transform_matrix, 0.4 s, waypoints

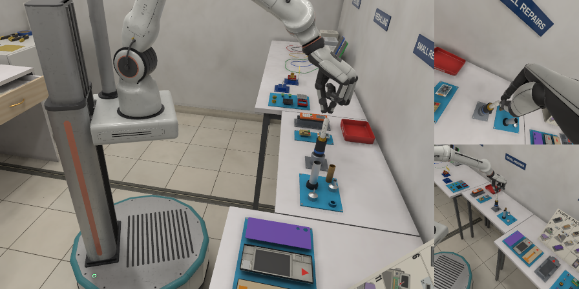R 647 -283 216, 0 -1 -100, 80 -60 1, 0, tips 21 53 177, 25 70 177, 9 62 100, -14 58 89, -30 56 81. Camera 97 -1083 621, 20 83 -52, 98 -21 3
matrix: 0.596 0.803 -0.002 0.647 0.803 -0.596 -0.011 -0.283 -0.010 0.005 -1.000 0.216; gripper: 0.000; thumb: 0.021 0.053 0.177; index: 0.025 0.070 0.177; middle: 0.009 0.062 0.100; ring: -0.014 0.058 0.089; little: -0.030 0.056 0.081

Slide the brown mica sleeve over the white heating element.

matrix: 0.596 0.803 -0.001 0.647 0.803 -0.596 -0.011 -0.290 -0.010 0.005 -1.000 0.221; gripper: 0.010; thumb: 0.021 0.040 0.176; index: 0.022 0.094 0.180; middle: 0.009 0.062 0.103; ring: -0.014 0.058 0.092; little: -0.030 0.056 0.082
